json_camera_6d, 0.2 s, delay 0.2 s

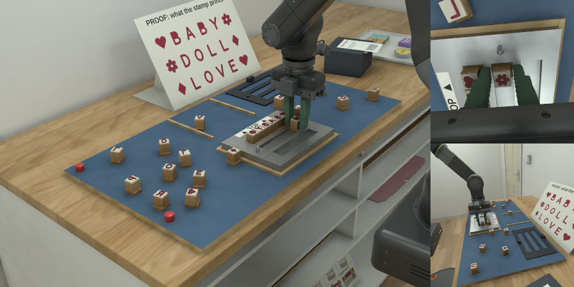R 182 -51 1222, 4 87 48, 74 30 -60, 28. Camera 604, -4 -87 -48
{"arm": {"position": [0.182, -0.051, 1.222], "rotation": [0.666, -0.385, 0.639, 0.745, 0.296, -0.598], "gripper": 0.028}}

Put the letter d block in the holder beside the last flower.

{"arm": {"position": [0.173, -0.084, 1.201], "rotation": [0.619, -0.403, 0.674, 0.784, 0.272, -0.558], "gripper": 0.028}}
